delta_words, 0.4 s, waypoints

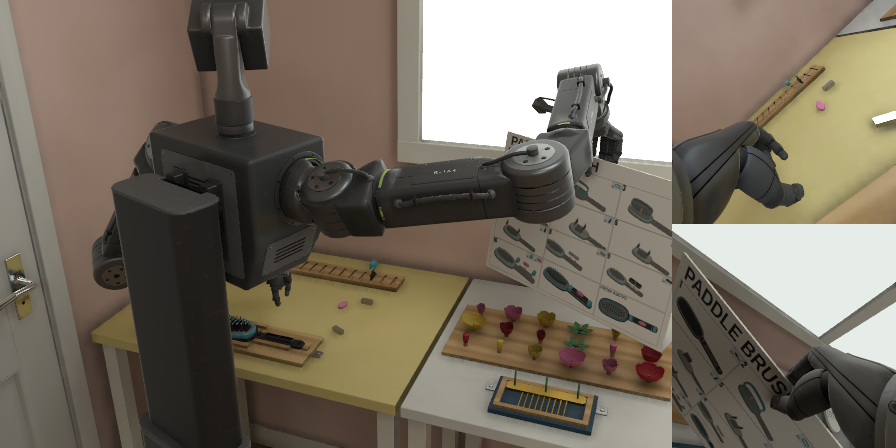R 456 476 1306, 1 100 0, 68 0 73, 0, tips 12 30 105, 16 42 105, 4 41 103, -11 38 102, -23 41 92. L -164 883 1589, 2 100 4, -39 4 -92, 21, tips 13 -16 105, 13 -63 106, 5 -37 62, -8 -34 55, -18 -33 50. Base. Camera 1758, -1 40 92, 100 4 0

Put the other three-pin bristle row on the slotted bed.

R up 1 near 1 tipaway 0t500515494i500490496m500499499r501498499l500500500 L right 124 up 2 away 110 tipnear 1 close 1t500500500i500500500m500500500r500500500l500500500 B500500500
